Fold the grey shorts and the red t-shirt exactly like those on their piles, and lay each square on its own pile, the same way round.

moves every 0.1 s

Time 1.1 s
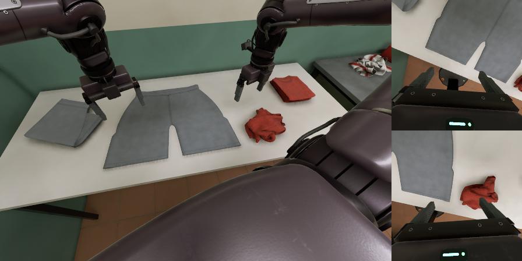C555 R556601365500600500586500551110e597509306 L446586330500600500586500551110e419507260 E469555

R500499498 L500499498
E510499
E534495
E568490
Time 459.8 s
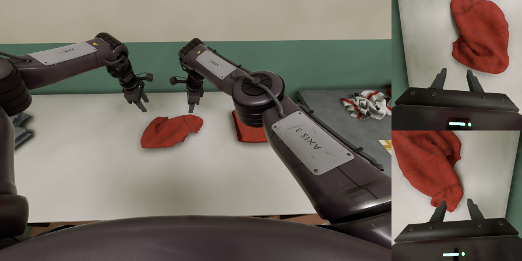C555 R495631380485599508492491599051e535550305 L444627377515599508498508400049e412538300 E500554

R496500498498509499500e479506492 L507502503
R502500495499504499500
hold
hold
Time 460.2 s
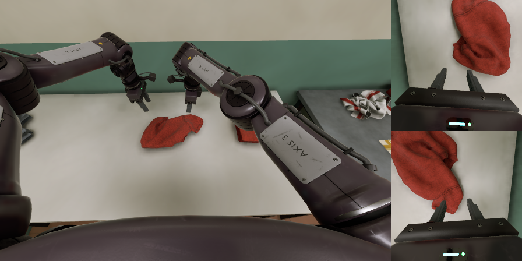C555 R494631380486599507498493600051e530551303 L445627378514599507498508400049e415538302 E500554

hold
hold
hold
R504499495 L502499497499500500500 B500501500
R505499495 L503499497 B501502500
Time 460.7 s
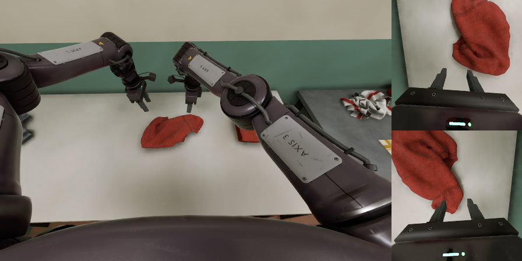C555 R494631380486599507498492600051e530551303 L445627378514599507498507400049e416538302 E500554

R506499494 L504499497 B502503501
R507499493 L505499497 B503504501
R508499493 L507499496 B503505501
R510500492 L508499495 B503505501
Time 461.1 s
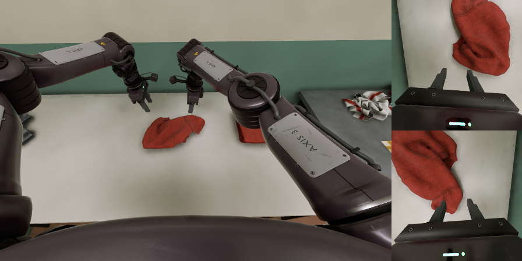C555 R497631379486599507498492600051e534551304 L447627377514599506498507400049e416538302 E500554

R512499491500501500500 L509499495 B504506502
R513498491 L511499495 B504507502
R513499490 L512499494500501500500 B505508502
R512499490 L511499494 B505509502
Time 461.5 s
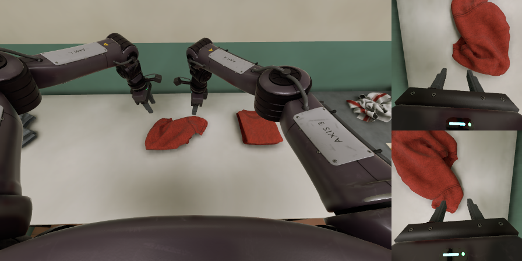C555 R501631377487599508499492600051e547549308 L451627375514599506498507400049e416538302 E500554

R513499491 L512499494e507498503 B506510502
R513499491e517505502 L513499493 B506510502
R514499491 L514499493501501501500 B506510503
R515500491499501500500 L515499493 B506511503
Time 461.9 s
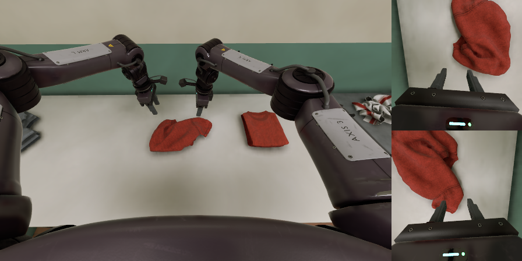C555 R506631374487599508499492600051e558550309 L456627373514599507497507400049e416537302 E500554

R515500491 L515498493500501500500 B507511503
R515500491 L514499493 B507511503
R515499491 L514500493 B507511503
R515499491500501500500 L515499492 B506511502
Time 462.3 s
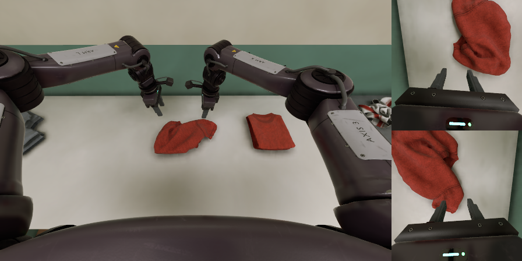C555 R513631371487599507500493600051e567550308 L463627370514599507496507400049e418537303 E500554

R515499492 L515499492 B506511502
R515499491 L514499492500501500500 B507511503
R514499492 L514499493 B507511503
R513500493 L513500494 B506511503
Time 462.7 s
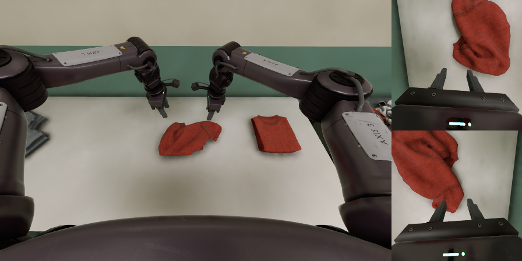C555 R519631368487599507501493600051e575551307 L469627368514599506495507400049e419537303 E500554

R513500493500501500500 L513500494 B506510502
R512499492 L512499493 B506509502
R512499492 L512499493500501500500 B505508502
R511499493 L510499494 B504508502
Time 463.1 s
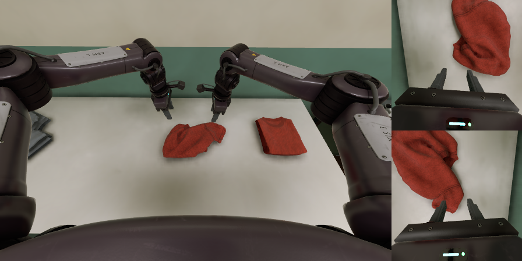C555 R524631365487599507502493600051e582551305 L474627366514599506494507400049e420538304 E500554

R509499494 L509499495 B504508502
R508499495 L508499495 B504507502
R507499495500501500500 L507499495 B504506502
R506500496 L506499496 B503505501
